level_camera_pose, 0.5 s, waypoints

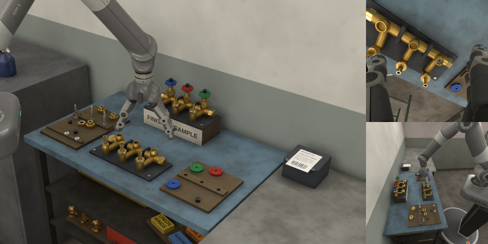R -111 794 1421, 0 100 0, 99 0 -12, 152, tips 0 -90 178, 30 89 180, 0 88 179, -30 92 178. Base. Camera 917, 1 48 88, 100 -2 0
R472699605500600500599500488152t500500500i500500500m500500500r500500500 B500500500

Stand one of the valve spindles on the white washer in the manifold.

R466695611500600500599500488134t500510498i500489497m500488498r500484500
